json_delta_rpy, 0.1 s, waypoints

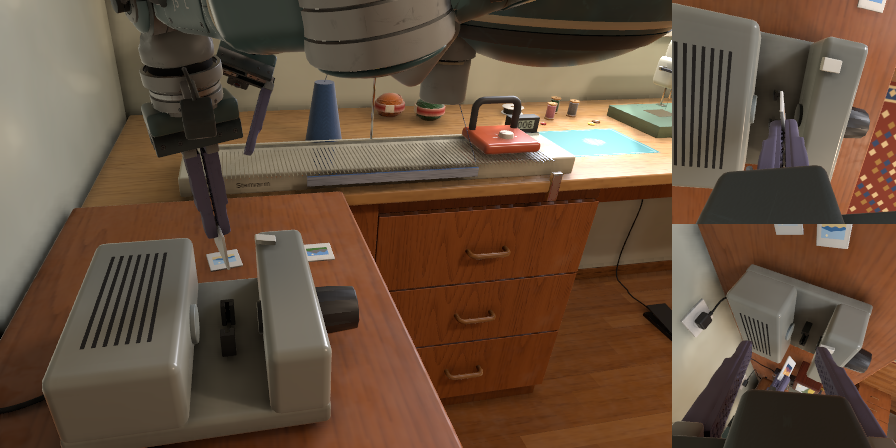R 343 -159 1029, 31 64 -71, -93 4 -37, 62. L 354 35 1001, -9 -9 -99, -96 -26 11, 2. Camera 325 519 1267, -18 -85 -49, -98 19 2

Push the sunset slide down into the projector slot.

{"right": {"position": {"x": 0.0, "y": 0.9, "z": 0.2}, "rotation": {"roll": -0.2, "pitch": -0.1, "yaw": 0.1}}, "left": {"position": {"x": -3.0, "y": 10.8, "z": -35.0}, "rotation": {"roll": 9.8, "pitch": -2.8, "yaw": -13.0}, "grip": 0.01}}
